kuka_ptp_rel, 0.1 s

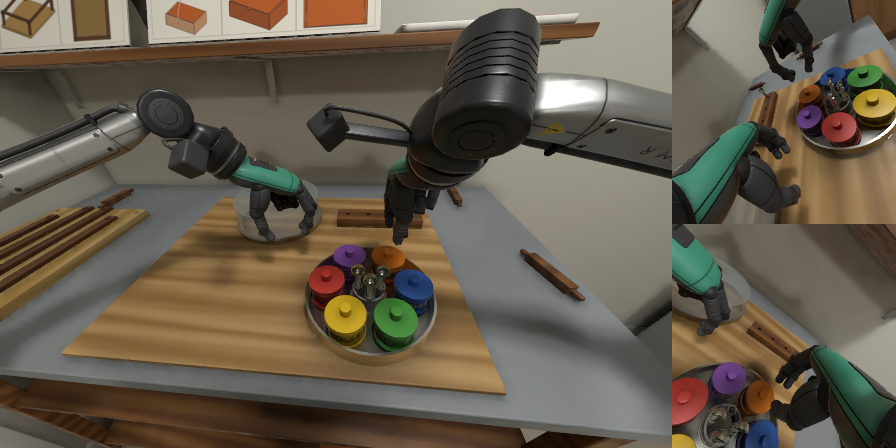R joints 120 38 -77 118 -114 95 -103, 532 -48 125, 5 1 -100, 100 0 5, 23, tips 15 28 124, 23 66 125, 7 66 125, -10 40 64, -21 39 58. L joints 112 58 -75 107 103 -69 -11, 554 134 97, 1 -1 -100, -50 87 -1, 45, tips 14 -17 124, 23 -76 125, 6 -76 125, -10 -40 66, -21 -39 59. Torso joints 93. Base. Camera 249 10 330, 81 10 -58, 10 -99 -4

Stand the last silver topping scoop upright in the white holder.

R: PTP_REL {A1 -0.45, A2 -0.11, A3 -0.29, A4 -3.78, A5 -0.32, A6 -1.78, A7 -3.26}
R: GRIP(23.1)
